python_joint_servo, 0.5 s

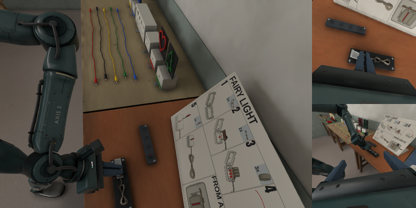R joints 5 40 17 127 -76 82 -52, 373 -196 1070, 28 90 -35, 95 -22 21, 110. L joints 82 20 -116 98 34 -82 -60, 531 115 845, 65 28 -71, 40 -92 0, 4. Torso joints 405. Base. Camera 606 -29 1390, 0 61 -79, 98 15 12
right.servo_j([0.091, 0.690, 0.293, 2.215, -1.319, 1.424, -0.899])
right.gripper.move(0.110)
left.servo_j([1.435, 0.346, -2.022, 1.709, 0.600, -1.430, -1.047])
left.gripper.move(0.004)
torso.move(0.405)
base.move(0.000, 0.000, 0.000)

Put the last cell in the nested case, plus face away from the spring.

left.gripper.move(0.019)
